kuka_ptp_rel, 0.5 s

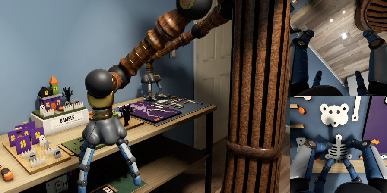R joints 54 77 -115 69 86 -62 -10, 730 -487 45, 0 0 -100, 87 49 0, 61, tips 0 -42 179, 45 -1 179, -4 39 178, -39 3 178. L joints -2 51 105 127 -50 -102 -35, 217 618 127, 0 0 -100, 0 -100 0, 195, tips 0 110 179, 110 0 179, 0 -110 179, -110 0 179. Torso joints 480. Base. Camera -286 1164 559, 52 -81 -26, -85 -53 -4

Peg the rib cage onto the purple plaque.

R: PTP_REL {A1 -0.40, A2 3.32, A3 -0.78, A4 12.61, A5 -2.17, A6 -1.09, A7 12.82}
R: GRIP(46.4)
